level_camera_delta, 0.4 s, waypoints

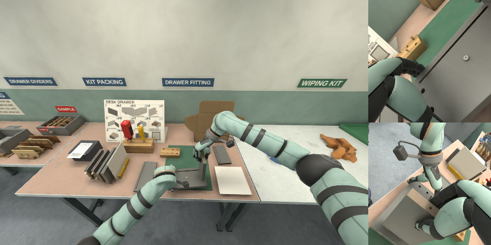R 81 463 353, 11 99 -13, -99 11 -5, 7, tips 14 28 104, 18 48 104, 7 49 104. L -58 598 336, 1 100 -1, 3 -1 -100, 81, tips 13 16 101, 18 -93 101, 3 -92 104. Base. Camera 632, 0 59 81, 100 0 0

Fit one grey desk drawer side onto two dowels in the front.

R500516500500500500493t505541473i498474484m498487493 L500504500501501500500t501482504i499515505m500511502 B500499500
